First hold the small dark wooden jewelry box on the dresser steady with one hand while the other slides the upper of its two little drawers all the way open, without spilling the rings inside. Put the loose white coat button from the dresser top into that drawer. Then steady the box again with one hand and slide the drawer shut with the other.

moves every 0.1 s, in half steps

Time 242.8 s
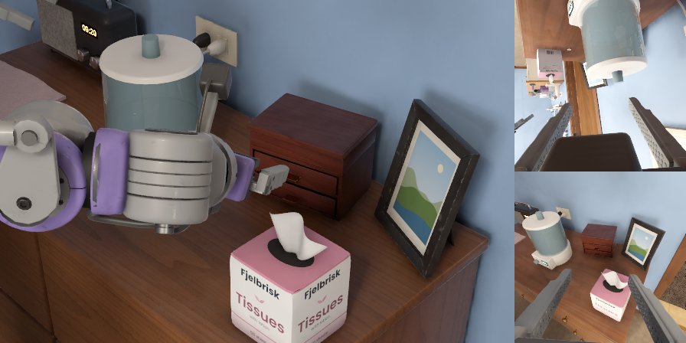C533 R496621444521549585594513469080e379585388 L419625554590541483521494598080e346585462

R500500500500500500496 L500500500500500500464
R503504507 L508504491505504503500
R506508518499500502500 L519508477513510506500
R512516531495500504500 L535514458522516509500
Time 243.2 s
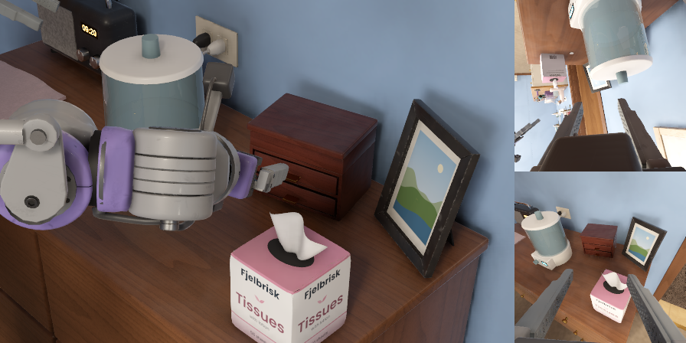C533 R497622447521550584594514468076e380585387 L422627550588545482526489596044e346585461

R517522541494500506500 L547520444530522512500
R521528553492500505500 L555526435535526515500
R525532565491500506500 L558528430539528517500
R526536572490500508500 L560530434541530518500
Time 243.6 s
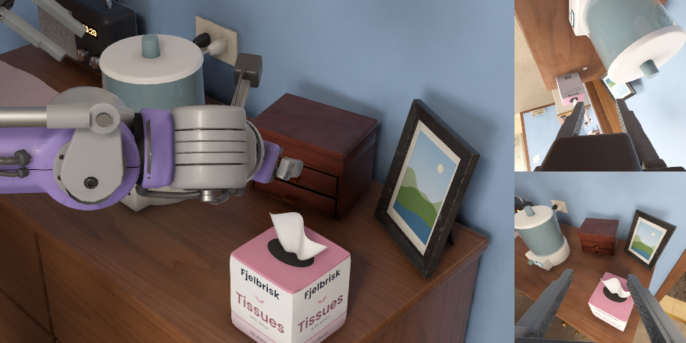C533 R502629459518555581593517468076e388583384 L434632536578560480546468583044e346583454

R529538575490500508500 L562532442541530518500
R530540577490500508500 L565538453539528517500
R530540577490500508500 L565542463539528517500
R528538576490500508500 L569546472539530517500
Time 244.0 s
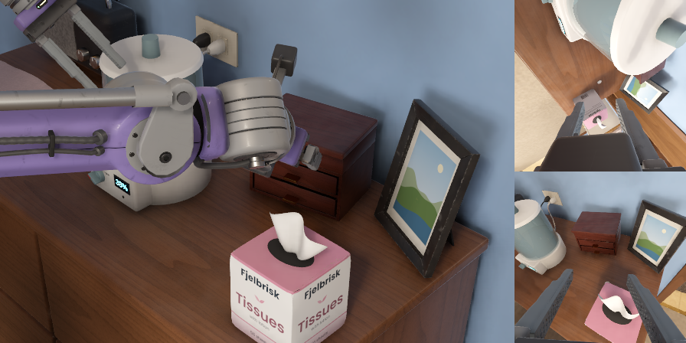C533 R508637476514563577592520467076e403582387 L448641526565575484567454558044e345583452

R528538576490500508500 L572552483539530517500
R527540578490498508500 L574556492541528518500
R530540577490498508500 L574558499541528518500
R530538577490500508500 L574560502539530517500
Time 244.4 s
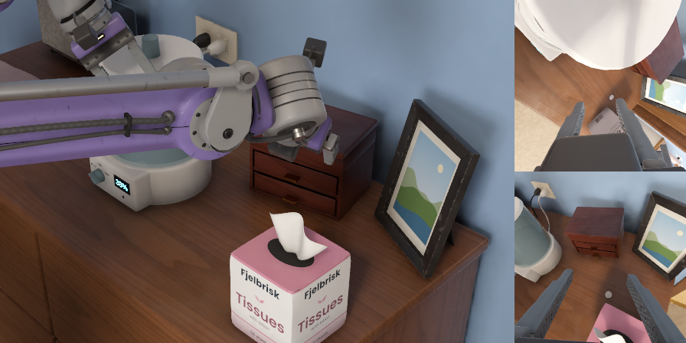C533 R514646493509569572591523466076e418585395 L464653524551586496583451526044e353585458

R528538576490500508500 L575560504539530517500
R528538576489500507500 L575560504542528516500
R528538576490500505500 L577558505542528516500
R528538576491500506500 L577558505539530517500
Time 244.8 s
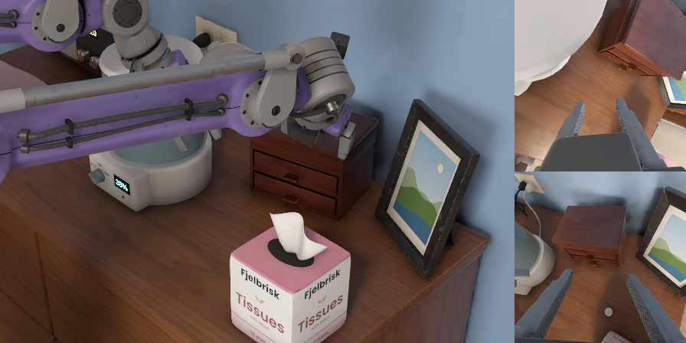C533 R521655510505575566590525464076e432593406 L481667525541590512591460492044e366590464

R528540576490500508500 L577558505539530517500
R527536573490500508500 L577558505539528517500
R525532565493500507500 L577556505541528518500
R520528555494500506500 L572552505537528516500
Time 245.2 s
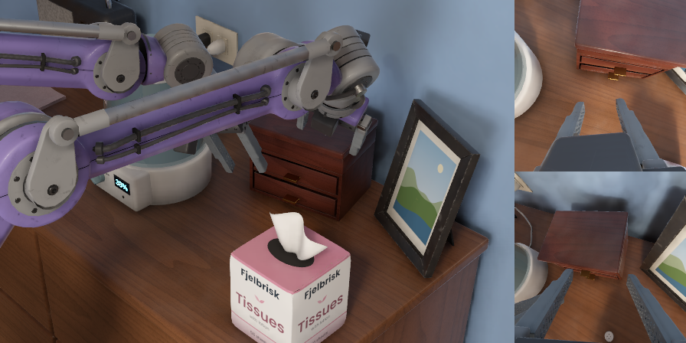C533 R526662525500579561588529462076e445607419 L498679527534589531590479462044e381599467

R517522544495500504500 L564544502534524514500
R510516532496500502500 L548534502527518510500
R506510520 L532522501517512506500
R503504511 L516512501510506504500
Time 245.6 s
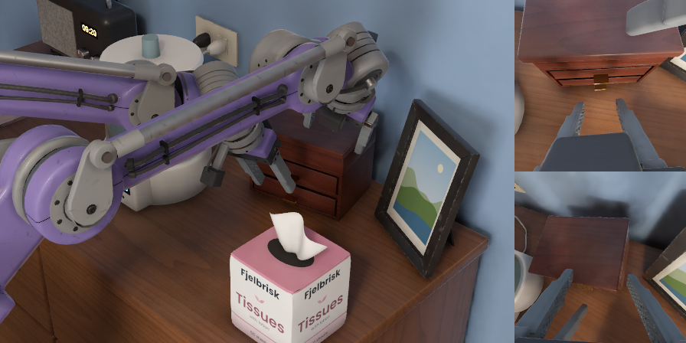C533 R529665531499581559588529462076e451617426 L507686527532585542586493449044e391607467

R501502503500500500500
R500500500 L500500500
hold
hold
hold
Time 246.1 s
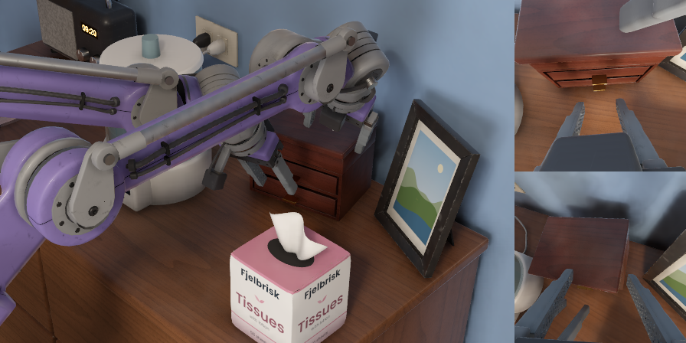C533 R529666532499581559588529462076e451618427 L508686527532585543586493449044e392608467

R502510515 L509508515500502500500
R502520527500502500500 L518514528
R499526528 L520514532
R497524517 L516510527498502499500
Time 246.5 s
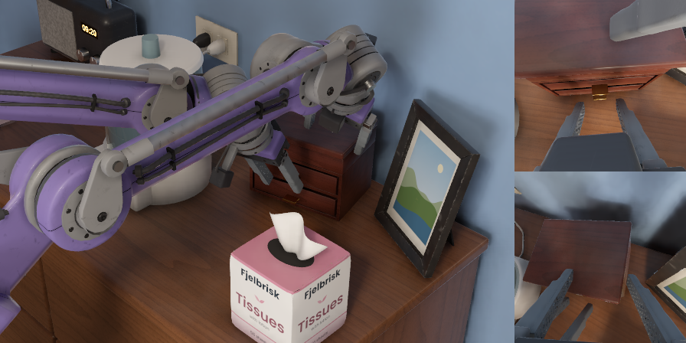C533 R529669536499581559587529461076e453622429 L511688532532585542585493448044e395612469

R496520507 L512506522
R497516501 L510502518
L505500510
R499510502
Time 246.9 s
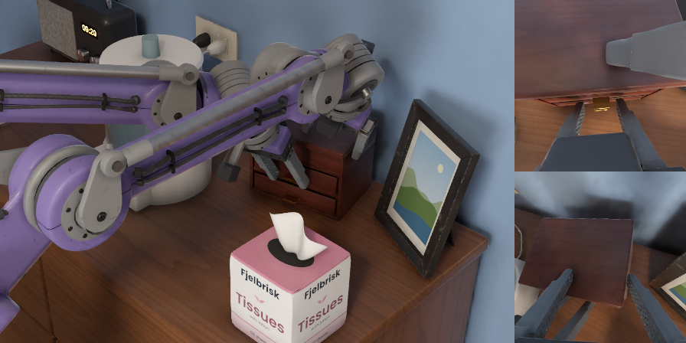C533 R528671537499580560587530461076e452622429 L513689535533585541585493447044e397615471

hold
R499510502497498498496 L502500501500500500460
L502500501500500500460
L502500501500500500460
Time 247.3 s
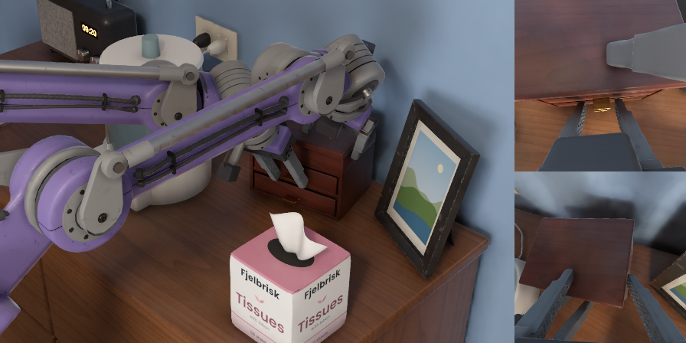C533 R528671537499580560587531461075e453622430 L513689535533585541585493447033e398615471

L500500500500500500467
hold
hold
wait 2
L490500489
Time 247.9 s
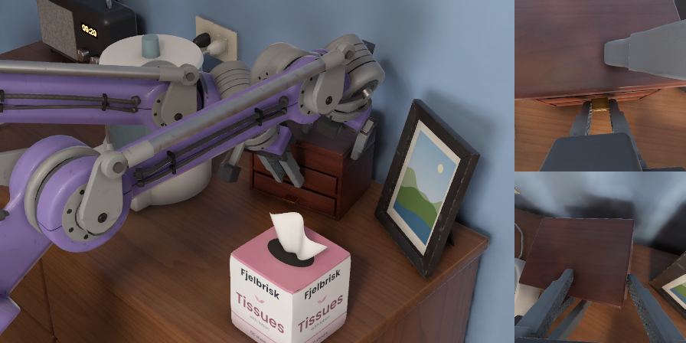C533 R528671537499580560587531461075e453622430 L513689535533585541585492447023e397615471

L483500475
L478500467
L476500466
L477500465
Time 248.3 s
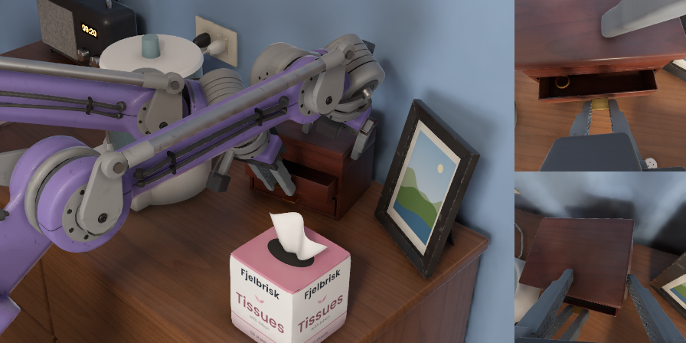C533 R528671537498580560587531461075e453622430 L509689528534584542585492447023e394609468

L477500465
L477500465
L478500467
L483500475
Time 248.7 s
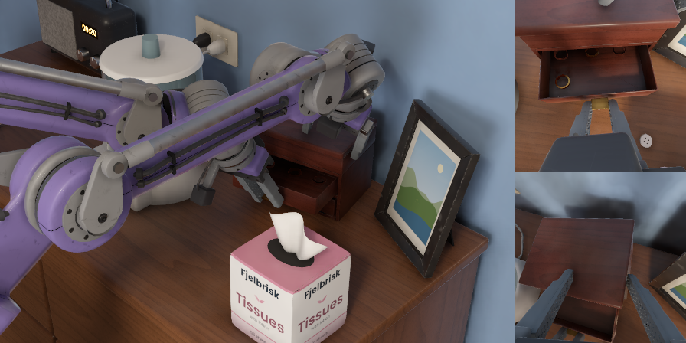C533 R528671537498580560587531461075e453622430 L504689520534584542585492447023e389604465

L489500484
L493500493
hold
hold
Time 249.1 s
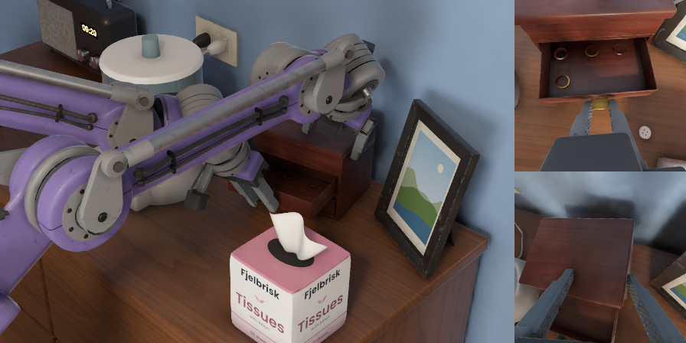C533 R528671536498580559587531461075e453622429 L503689518534584542585492447023e388603464

R501510503498500499504 L498500499499500502521
R502506501 L498500496
R503492495498498496500 L490502482
R505474489 L482502468500502500500
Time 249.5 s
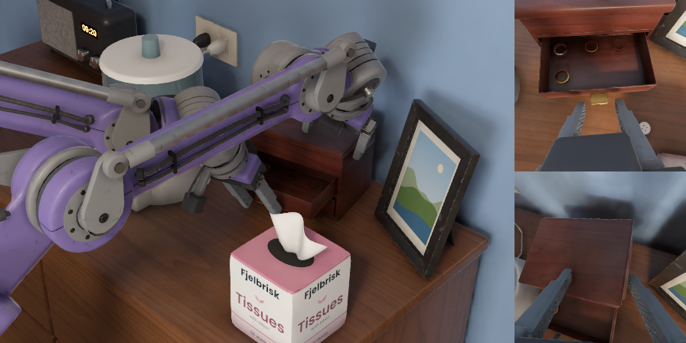C533 R529670536499581559587530461079e453622429 L501689516533585542585493447044e387602463

R506466483 L487502464502516501500
R504470482 L496504465501530503500
R504484490 L502506463501542503500
R501496498 L503508462502548504500
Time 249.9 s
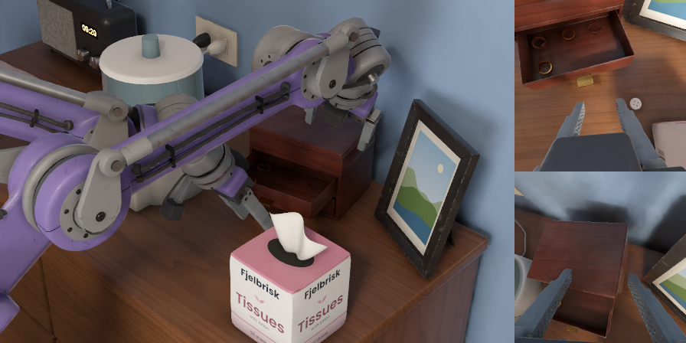C533 R530665533499581559587529461079e453620428 L500690508541585533569495428044e383598461

L504508463502552504500
L508510465501552503497
L516510470501552503500
L521508478502552504500
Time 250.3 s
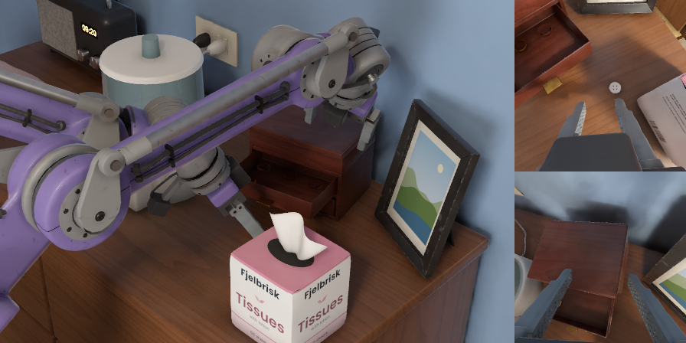C533 R530665533499581559587529461079e453620428 L503692500549585517536497407041e381598462

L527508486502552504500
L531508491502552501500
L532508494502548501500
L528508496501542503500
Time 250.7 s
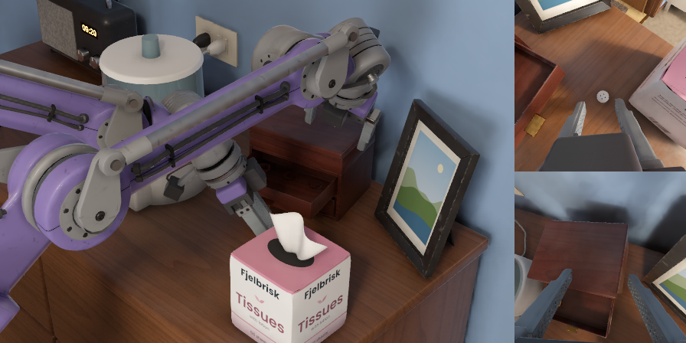C533 R530665533499581559587529461079e453620428 L509694499551586500501499400041e386602465

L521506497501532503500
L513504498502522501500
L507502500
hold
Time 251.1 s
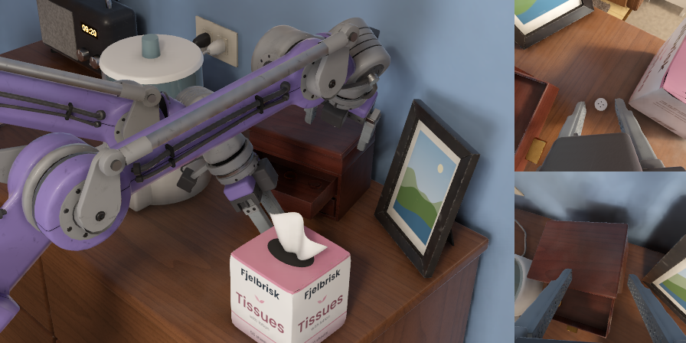C533 R530665533499581559587529461079e453620428 L512694498549587493487500401041e390606468

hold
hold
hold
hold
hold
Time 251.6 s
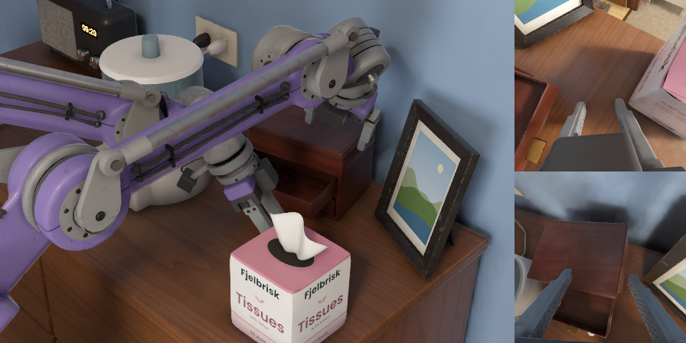C533 R530665533499581559587529461079e453620428 L512694498549587494487500401041e390606468

L498500503500492500500
L497500508500480500500
L496500510500468500500
L494500513500460500500
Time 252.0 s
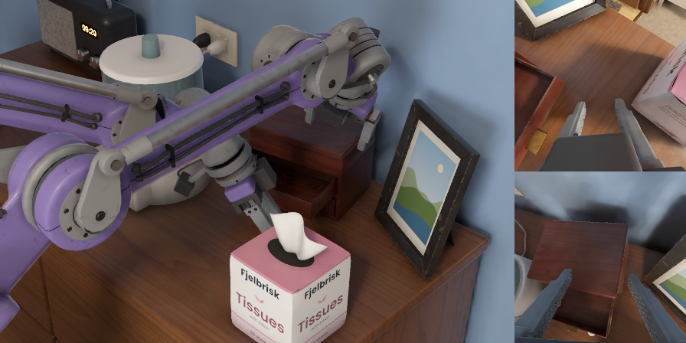C533 R530665533499581559587529461079e453620428 L511694500550587500501500400041e389604467

L495500516500454500500
L494500517500450500500
L492500516500450500500
L490500515500450500500
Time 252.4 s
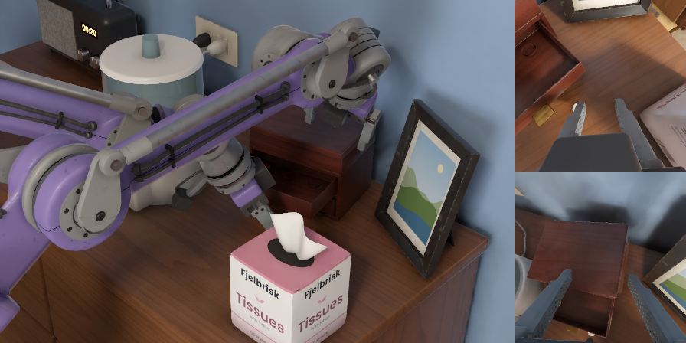C533 R530665533499581559587529461079e453620428 L510694503547587518536499407041e388603464

L492500514502454501500
L494500513502462501500
L496500510500472500500
L496500507500480500500
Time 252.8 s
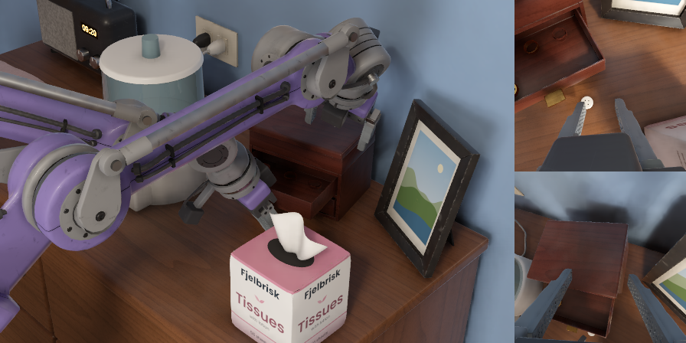C533 R530665533499581559587529461079e453620428 L508694506539587530561500421041e390604462

L496500502500490500500
hold
hold
hold
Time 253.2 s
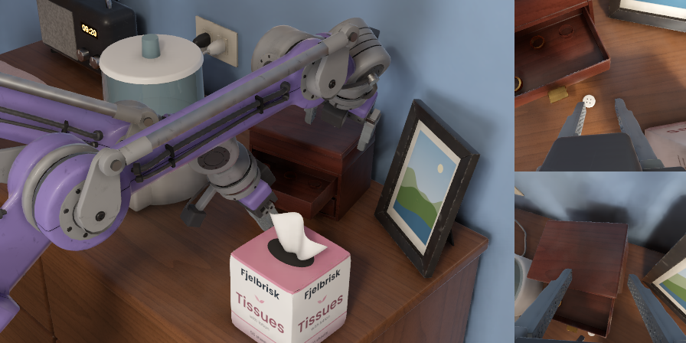C533 R530665533499581559587529461079e453620428 L508694506538587532565500424041e390604462

L499500506500492500500
L496500514500484500500
L496500518500480500500
L493500519500478500500
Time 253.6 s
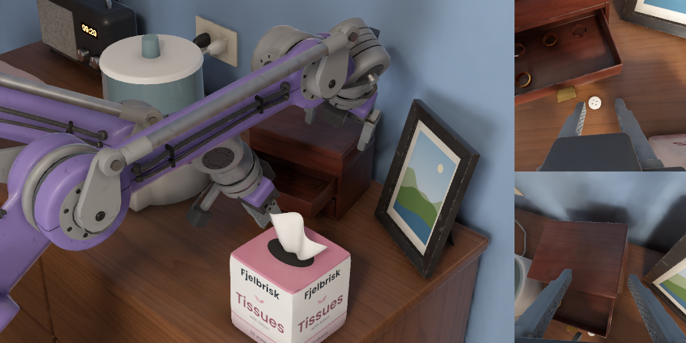C533 R530665533499581559587529461079e453620428 L507694509534587536573500432041e391605462

L494500517500480500500
L494500513500486500500
L497500505500492500500
L499500502
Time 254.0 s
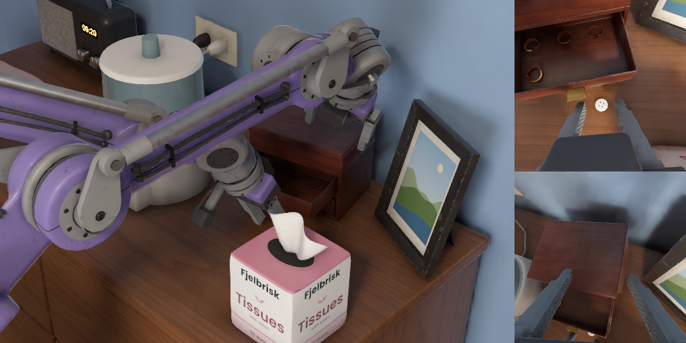C533 R530665533499581559587529461079e453620428 L506694512531587539579500439041e392606463

hold
hold
L504514505
L506528509502502501500
L505530508
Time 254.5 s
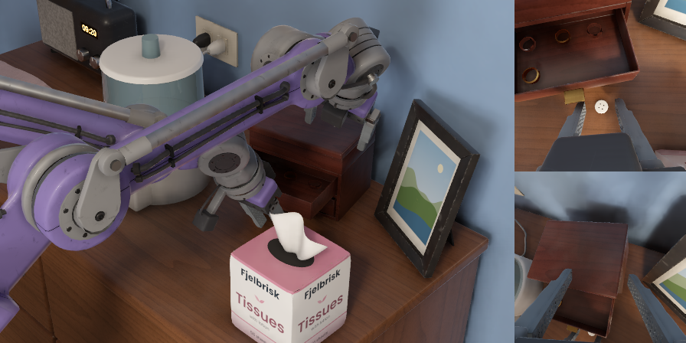C533 R530665533499581559587529461079e453620428 L507697512531587540579500439041e394608463

L504524505
L502518504
L499514502
L500508500
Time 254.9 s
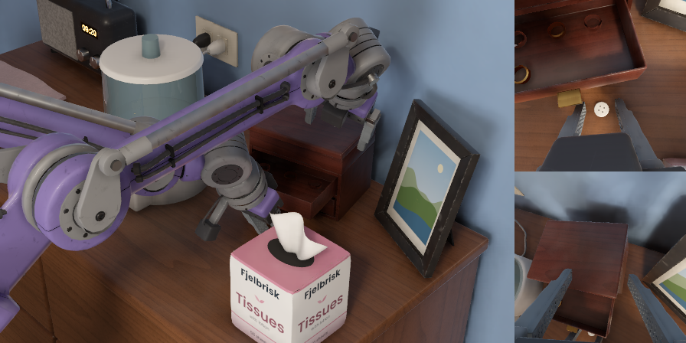C533 R530665533499581559587529461079e453620428 L507701513531587540579500438041e395609464

L500504500
hold
L500502500500500500460
hold
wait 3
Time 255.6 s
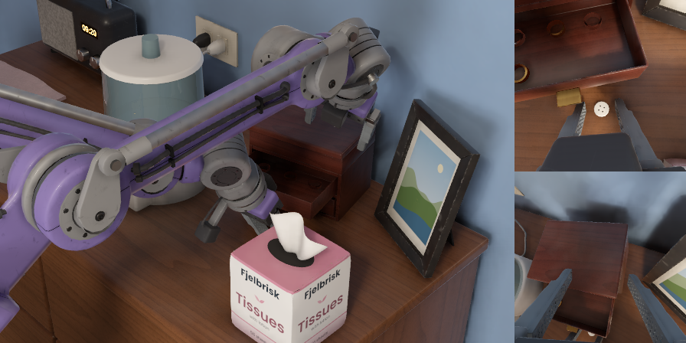C533 R530665533499581559587529461079e453620428 L507702513531586540579500438041e395610464

hold
hold
hold
hold
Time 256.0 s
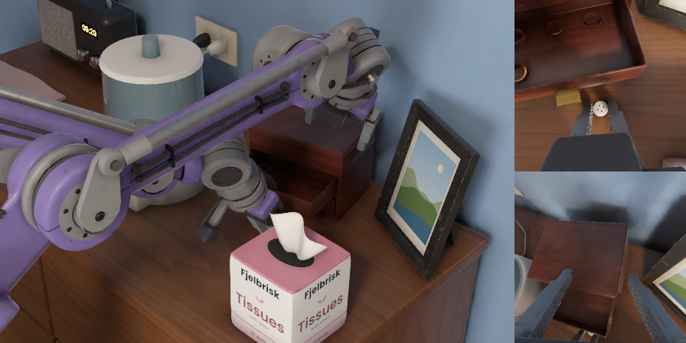C533 R530665533499581559587529461079e453620428 L507702513531586540579500438021e395610464

hold
hold
hold
L499480502
L492462502
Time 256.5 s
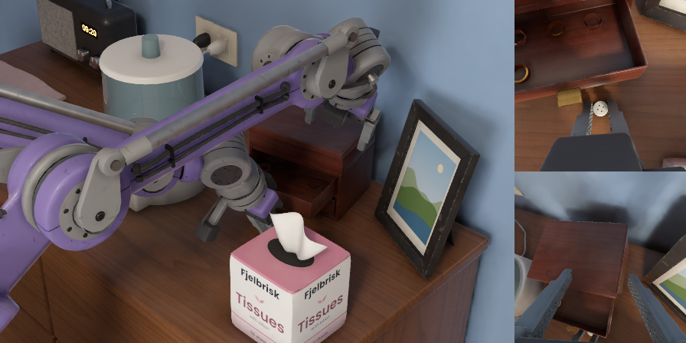C533 R530665533499581559587529461079e453620428 L507700513531586540579500438021e395609464

L462462505500498500500
L434466511500496500500
L428458521500494500500
L444446529499492502500
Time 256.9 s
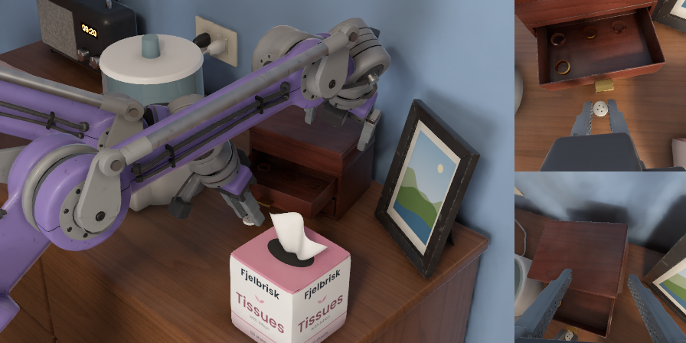C533 R530665533499581559587529461079e453620428 L496691516530586541580500440021e385600463

L490434531499492502500
L535426534500492500500
L559424534502494501500
L562432534503494499500
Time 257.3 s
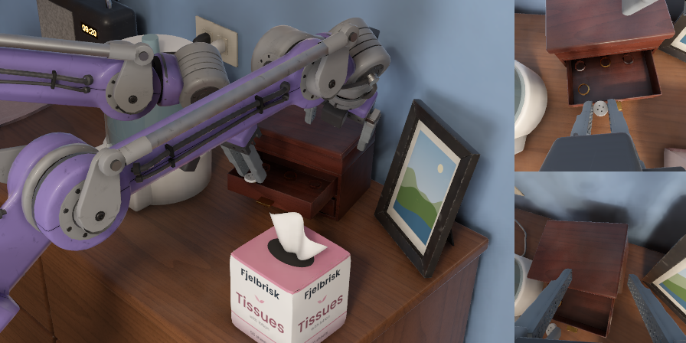C533 R530665533499581559587529461079e453620428 L500676523526587541584501445021e386602464

L553470533501496498500
L543514529501498498500
L527548524501498498500
L514562516
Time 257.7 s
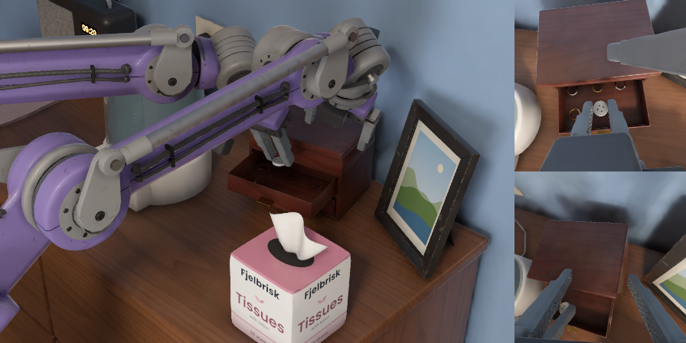C533 R530665533499581559587529461079e452620428 L509676529526587543585501447021e395611468

L505558508
L501548503
L500534500
L501522498
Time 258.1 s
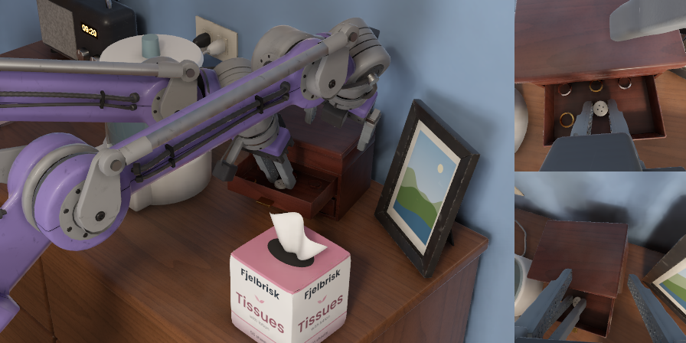C533 R530665533499581559587529461079e453620428 L510687530526587543585500448021e397613469

L501512498
hold
L498500499
hold
L500500500500500500511
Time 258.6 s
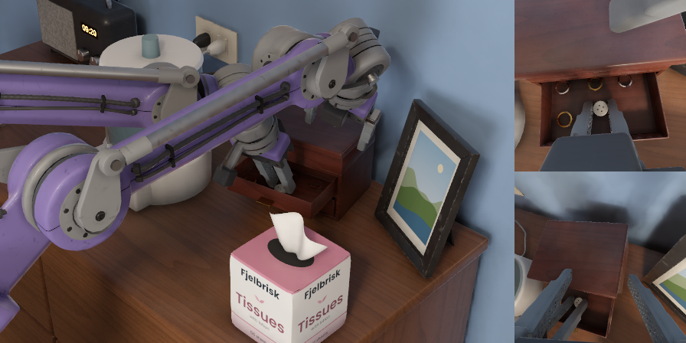C533 R530665533499581559587529461079e453620428 L509688530526587543585500448021e397614469

hold
hold
hold
L500498500
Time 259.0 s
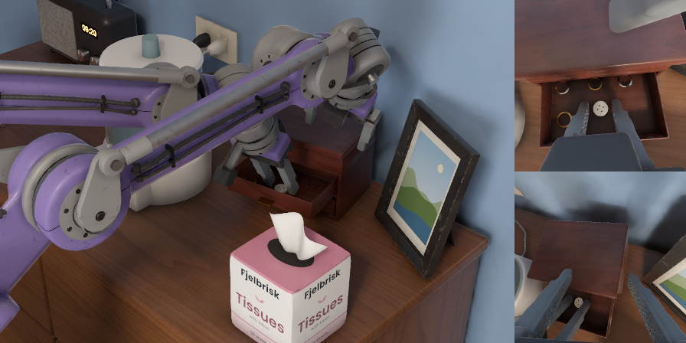C533 R530665533499581559587529461079e453620428 L510688530526587543585500448032e397614469

L498480499
L496462495
L488454481499500497500
R499502502 L480460464500500496513
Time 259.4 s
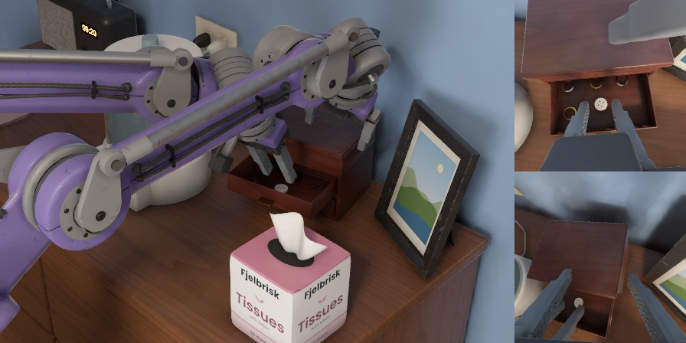C533 R530665533499581559587529461079e453620428 L508681527527586542585499448032e395610467

R498512511 L468480445500500493500
R497522520 L463504435499500490500
R494526517 L471526452500500493500
R494524510 L484538476500500496500
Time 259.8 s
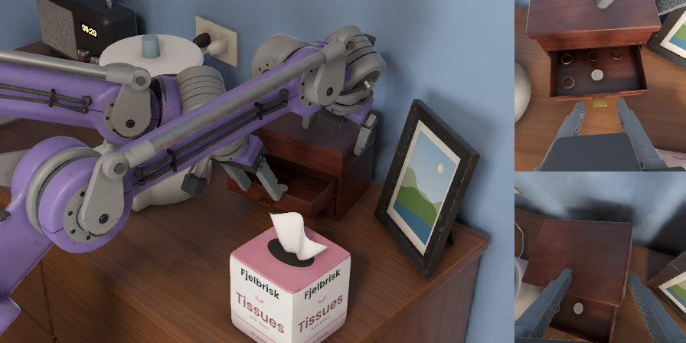C533 R529670536499581559587529461079e453622430 L501683516532585543585494448045e386601462

R497520505 L497540493
R499516502 L503534502
R500510500 L502520504
L501508503
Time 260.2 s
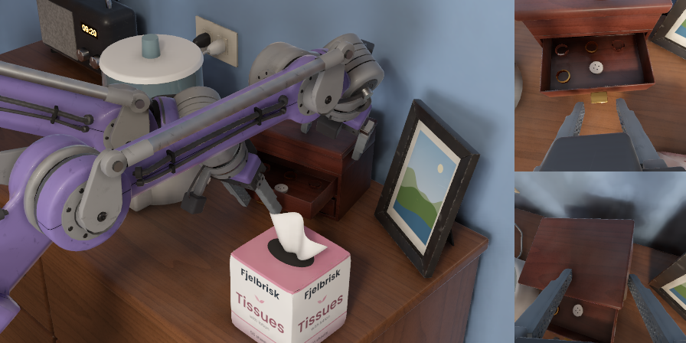C533 R528671537499580559587530461079e452622430 L501688516533584543585494447045e387602463

hold
R500508500498500499494
hold
R502508501497498498500
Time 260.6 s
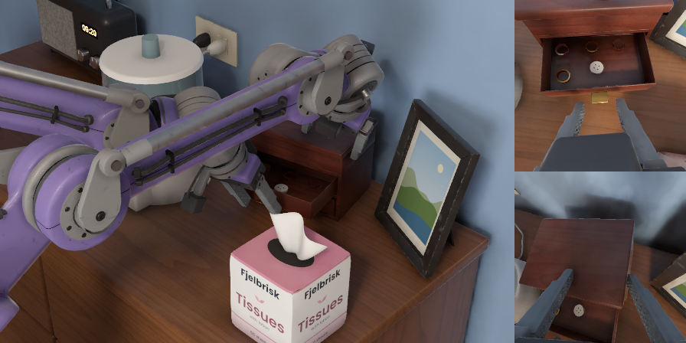C533 R528671536499580560587531461076e452621429 L501688516532584543585494447045e387602463

R502508501
hold
hold
L507502511498500499500
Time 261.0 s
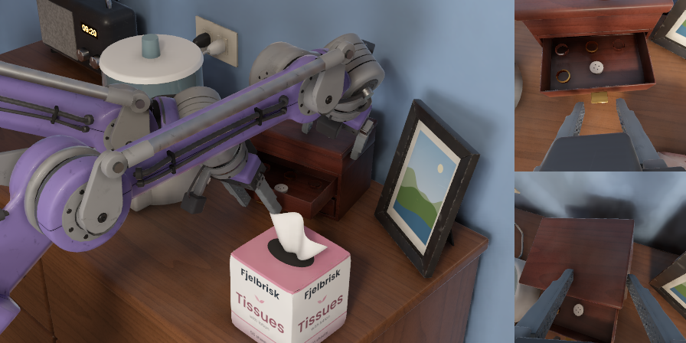C533 R528671536498580559587531461075e453622430 L501688516533584543585494447045e387602463

L514502523
L520502532498500499500
L523502535
L522502537
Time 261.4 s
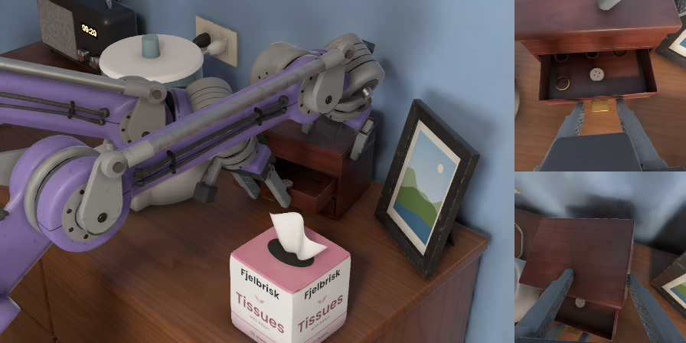C533 R528671536498580559587531461075e453622430 L505689522533585542585493448045e390605465

L522500537
L523500538
L523500538
L523500535
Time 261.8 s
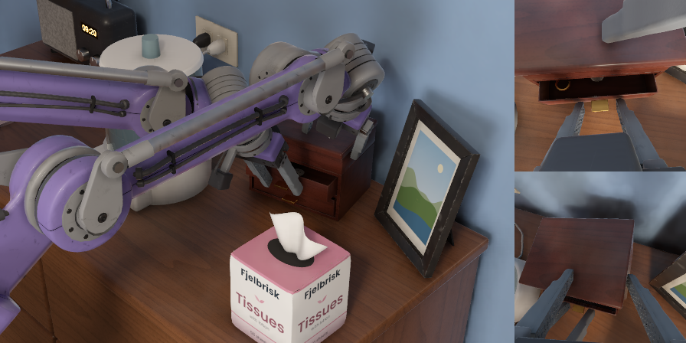C533 R528671536498581559587531461075e453622430 L510689531533585542585493448045e395611469

L520502532
L515502526
L510500518
hold
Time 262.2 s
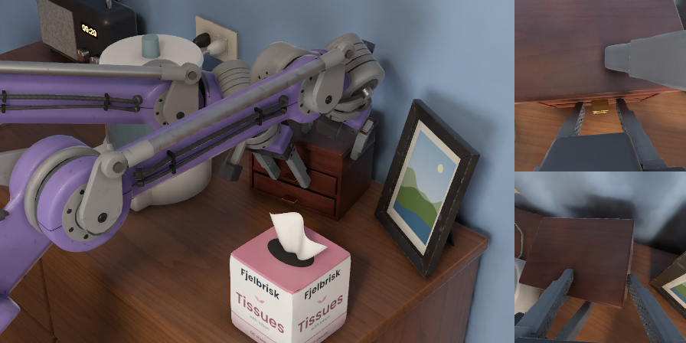C533 R528671536498580559587531461075e453622430 L513689536533585542585493448045e398616471

hold
hold
R502508501498498499504 L491498485
R502506501 L479492466
R501490494 L466480453
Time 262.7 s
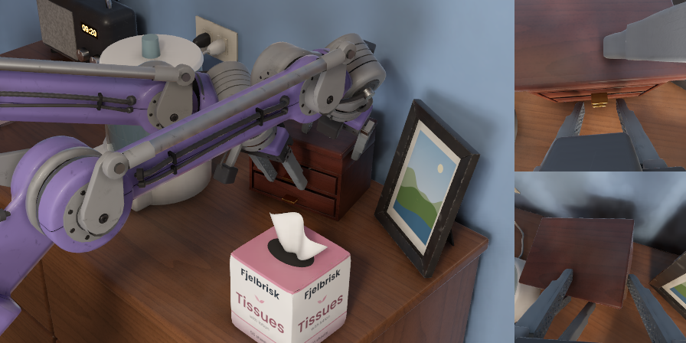C533 R528672536498581559587531461079e453622430 L511688532533585542585493448045e396612469

R501468484 L456466449
R498450461499500497500 L453456447
R495446443 L453456450
R495446433 L463466461
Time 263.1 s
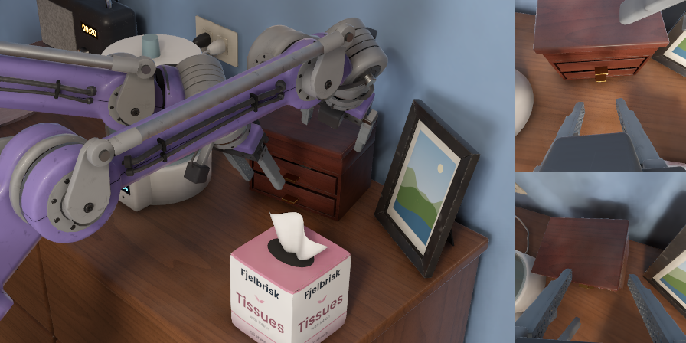C533 R528664531499581559587530461079e450615425 L502680522533585542585493448045e385600464

R496448431 L476478474
R496460446 L489490488
R499472464
R499488483
